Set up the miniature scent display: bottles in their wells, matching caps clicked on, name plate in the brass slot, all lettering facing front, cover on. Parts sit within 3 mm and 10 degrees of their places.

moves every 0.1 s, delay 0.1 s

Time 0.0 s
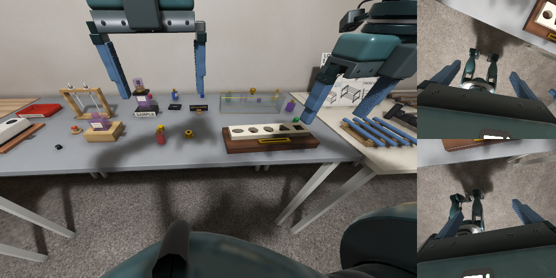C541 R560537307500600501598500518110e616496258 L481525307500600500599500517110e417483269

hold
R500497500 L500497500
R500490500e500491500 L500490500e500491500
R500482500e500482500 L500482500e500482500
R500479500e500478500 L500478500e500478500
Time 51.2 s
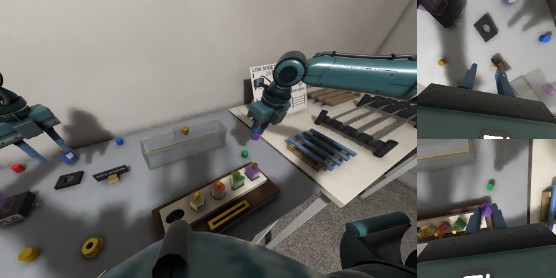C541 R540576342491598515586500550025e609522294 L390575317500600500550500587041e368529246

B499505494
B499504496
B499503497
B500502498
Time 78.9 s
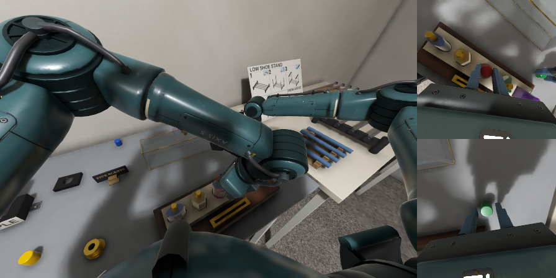C541 R538611354500600500586500550040e594533309 L507588303463586534564498577026e458513294

hold
hold
hold
hold
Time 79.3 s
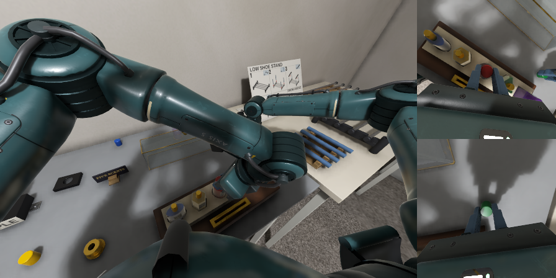C541 R538611354500600500586500550025e594533309 L507589303463586534564498577025e458513294

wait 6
R500501501
hold
hold
L499507499
L499504499
L499500500
L499497500
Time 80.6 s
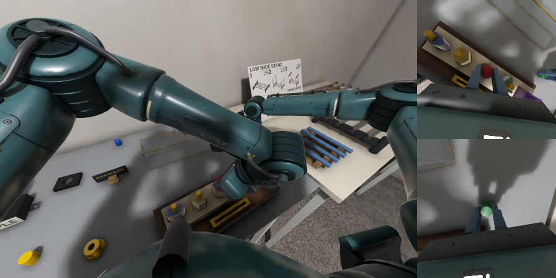C541 R538611354500600500586500550025e594533309 L507589303463587533564498577025e457513294

L500495500
L500495500
hold
hold
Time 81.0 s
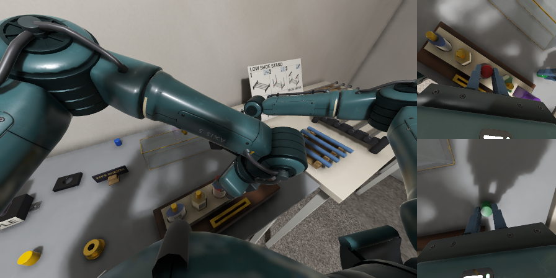C541 R538611354500600500586500550025e594533309 L507587303464587532564499577025e457512293

hold
L500502500
L500505500
L500505500
L500503500
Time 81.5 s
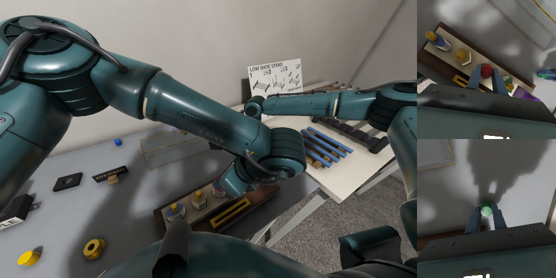C541 R538611354500600500586500550025e594533309 L507588303463587532564499577025e457513294

hold
L501501500500500500513
hold
L500501500
